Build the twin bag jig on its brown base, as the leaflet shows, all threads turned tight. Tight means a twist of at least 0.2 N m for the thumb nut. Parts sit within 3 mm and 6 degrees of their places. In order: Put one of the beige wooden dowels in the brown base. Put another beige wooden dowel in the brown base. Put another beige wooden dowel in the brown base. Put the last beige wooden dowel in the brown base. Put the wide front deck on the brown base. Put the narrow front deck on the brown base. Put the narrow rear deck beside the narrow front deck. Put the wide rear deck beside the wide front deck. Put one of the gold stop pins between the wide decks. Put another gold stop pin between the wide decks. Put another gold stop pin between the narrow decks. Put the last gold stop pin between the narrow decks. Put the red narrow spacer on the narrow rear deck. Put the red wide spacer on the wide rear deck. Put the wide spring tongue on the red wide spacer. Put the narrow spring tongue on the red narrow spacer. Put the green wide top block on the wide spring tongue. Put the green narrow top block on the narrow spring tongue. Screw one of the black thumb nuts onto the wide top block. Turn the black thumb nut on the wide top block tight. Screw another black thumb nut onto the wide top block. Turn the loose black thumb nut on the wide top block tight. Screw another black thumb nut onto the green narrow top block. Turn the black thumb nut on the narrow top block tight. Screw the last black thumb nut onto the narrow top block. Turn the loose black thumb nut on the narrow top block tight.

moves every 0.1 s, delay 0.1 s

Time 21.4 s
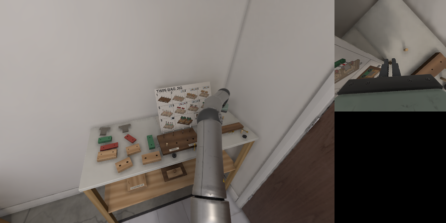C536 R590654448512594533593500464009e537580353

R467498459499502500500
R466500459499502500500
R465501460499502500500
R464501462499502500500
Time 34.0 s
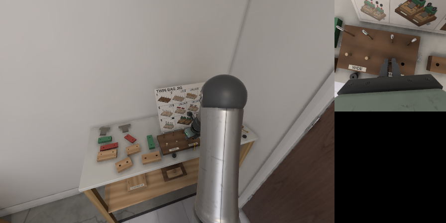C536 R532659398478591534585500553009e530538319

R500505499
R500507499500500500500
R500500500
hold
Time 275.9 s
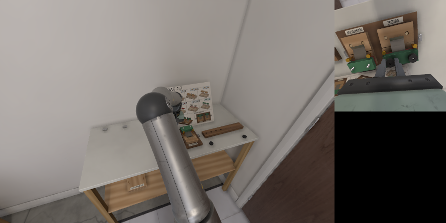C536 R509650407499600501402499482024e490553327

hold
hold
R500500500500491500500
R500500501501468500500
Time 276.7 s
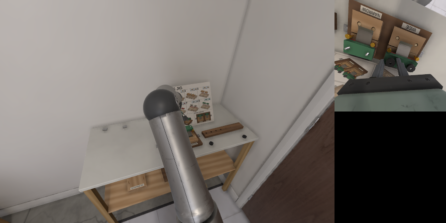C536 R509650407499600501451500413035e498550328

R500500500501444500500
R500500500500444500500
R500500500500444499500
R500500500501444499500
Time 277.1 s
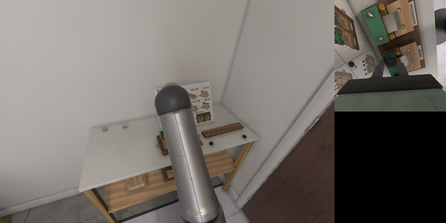C536 R509651407499600501534501406035e505548328

R500500499500444500500
R500500500500444500500
R500500500500444500500
R500500500500444499500
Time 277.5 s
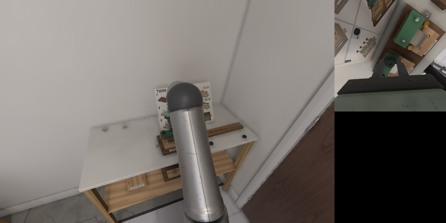C536 R509650407499600501590501456035e513547329

R500500500501444499500
R500500500501444500500
R500499500500444500500
R500500500500444500500
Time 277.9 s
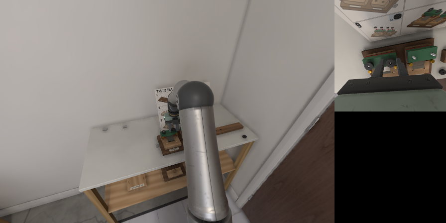C536 R509650407499600501592500540035e520546329

R500500500500443500500
R500500500501444499500
R500500500501444499500
R500500500500444500500
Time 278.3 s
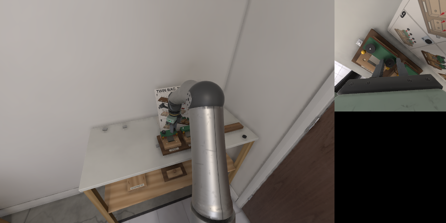C536 R509650407499600501528499596035e527547330

R500500500500444500500
R500501500501444500500
R500501500501444500500
R500500500501444499500
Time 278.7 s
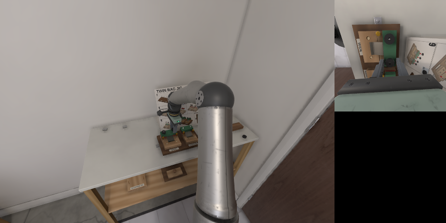C536 R509650407499600501444499583035e534548332

R500499500501444499500
R500500500500444500500
R501501500500453500500
R500500500501475500500
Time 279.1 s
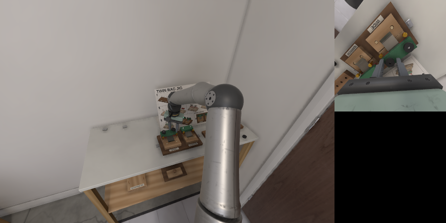C536 R509650407499600501401499513035e541551333

R499500500500493500487
hold
R500500500
hold
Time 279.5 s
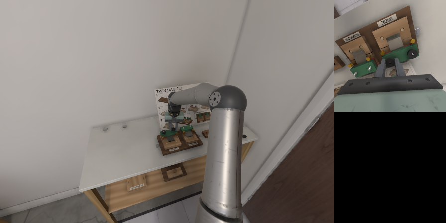C536 R509650407499600501400499499025e542551333

R500500500500509500500
R500500500500531500495
R500500500500550501500
R499500500500556501500
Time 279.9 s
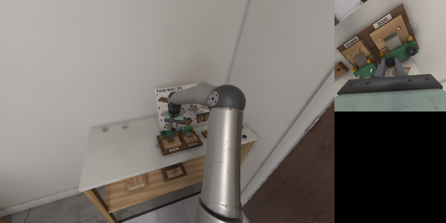C536 R509650407499600501405499531025e538549332

R499500500499556500500
R499500500499556500500
R499500500500556501500
R499500500500556501500
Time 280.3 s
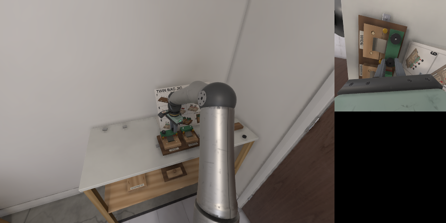C536 R509650407499600501473499596025e531547331

R499500500499556501500
R499500501499556500500
R499500501499556500500
R499500501500556501500
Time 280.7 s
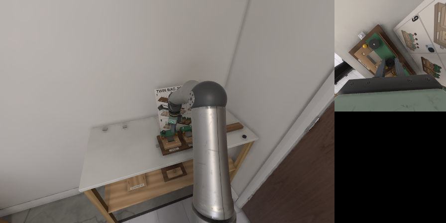C536 R509651407499600500556500583025e523547330

R499500501500557501500
R499500501500556500500
R499500501500556500500
R500500501500556501500
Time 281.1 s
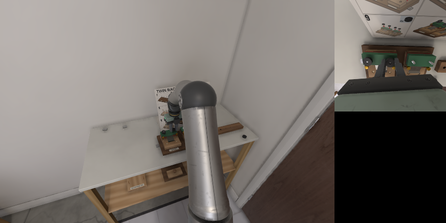C536 R509651407499600501600501510025e516546329

R500500501500556501500
R500500501499556500500
R500500501499557500500
R500500501500557501500
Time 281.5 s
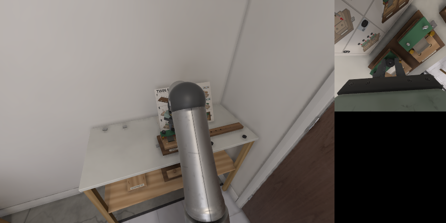C536 R509651407499600500571501430024e509547329

R500500501500556500500
R500500501500556500500
R500500501500556500500
R500500501500556500500
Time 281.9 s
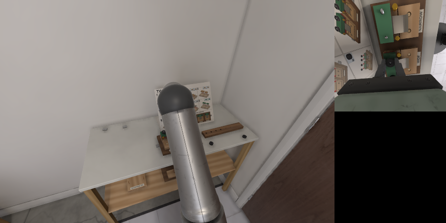C536 R509651407499600501492501400024e502549328

R500500501500556500500
R500500501500556500500
R500500501500556500500
R500500501500557501500
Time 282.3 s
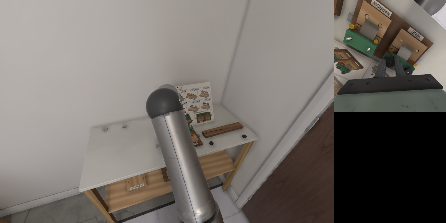C536 R509651407499600501419500442024e494552328

R500500500500548501500
R500500500500525500500
hold
hold
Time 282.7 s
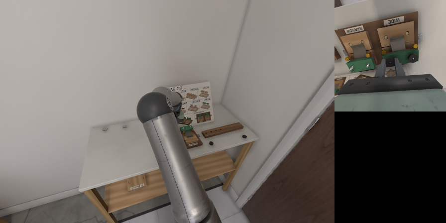C536 R509651407499600501402499482024e490553327

R500500500500500500510
hold
hold
hold
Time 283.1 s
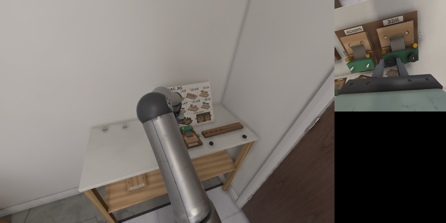C536 R509651407499600501402499482034e490553327

R500500500500498500500
R500500500500480500500
R500500500500458499500
R500500500501446499500
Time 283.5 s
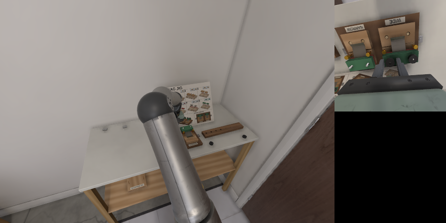C536 R509651407499600501412500452034e493552327

R500500500501444500500
R501500500500444500500
R500500501500444499500
R500500500500444499500
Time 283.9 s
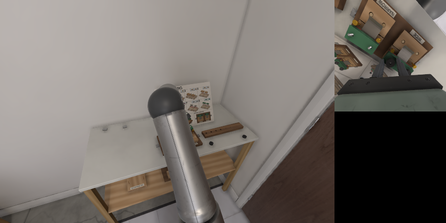C536 R509651407499600501470501405034e501549328

R500500499500444500500
R500500500500444500500
R500500500501443500500
R500500500501443500500
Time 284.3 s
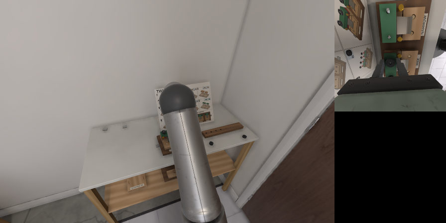C536 R509651407499600501554501416034e509547328

R500500500500444500500
R500500500500444499500
R500500500500444499500
R500500500500444500500
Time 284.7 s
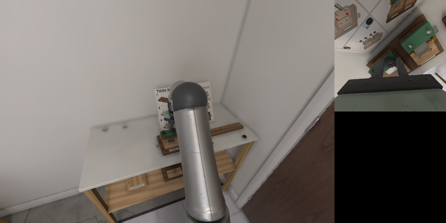C536 R509651407499600501600501499034e516546329

R500500500501444500500
R500500500501444500500
R500500500500444500500
R500500500500444499500
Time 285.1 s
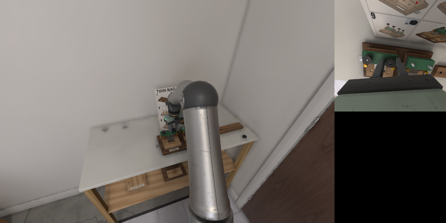C536 R509651407499600501573500568034e523547330

R500500500501444499500
R500500500501444500500
R501500500500444500500
R500500499500444499500
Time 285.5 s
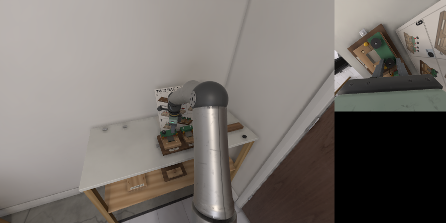C536 R509651407499600501495499600034e530547331

R500500500501444500500
R500500500501444500500
R500500500501444499500
R499500500500444499500
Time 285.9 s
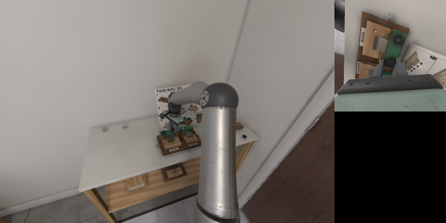C536 R509651407499600501420499560034e537549332

R500500500500446500500
R500500501500463500500
R500501500500486500488
hold
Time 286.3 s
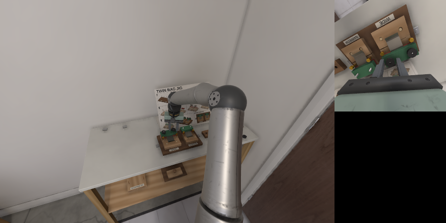C536 R509651408499600501400499499034e542551333

hold
hold
R500500500500502500500
R500500500500520500495
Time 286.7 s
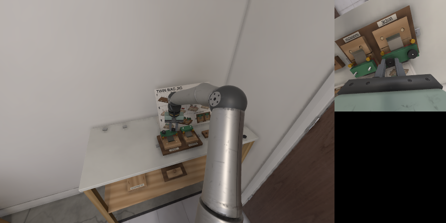C536 R509651407499600501400499500025e542551333

R500500500500543500500
R500500500500554501500
R499500500499556501500
R499500500499556500500
